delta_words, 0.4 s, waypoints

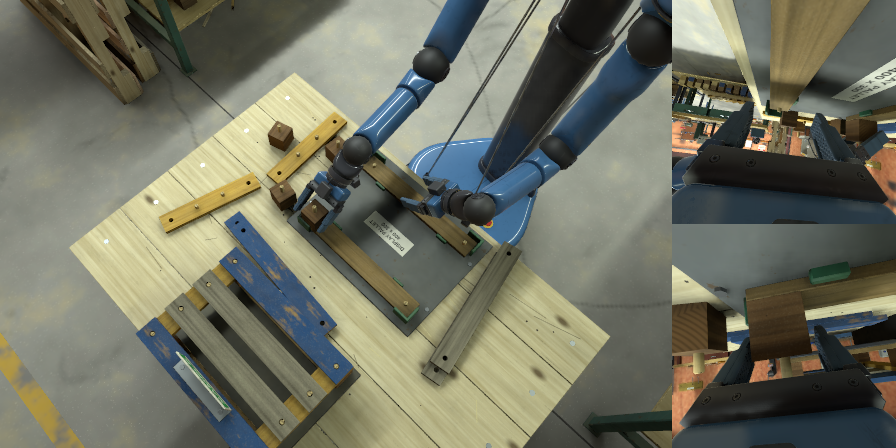R -69 1262 554, -55 62 -56, 71 0 -70, 81. L 221 1250 624, -54 65 54, -71 0 -71, 81. Base. Camera 1328, 0 92 39, 100 0 0

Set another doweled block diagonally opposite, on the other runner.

R left 4 up 91 away 11 tipaway 0 L left 15 up 3 away 11 tipaway 0 B500500500
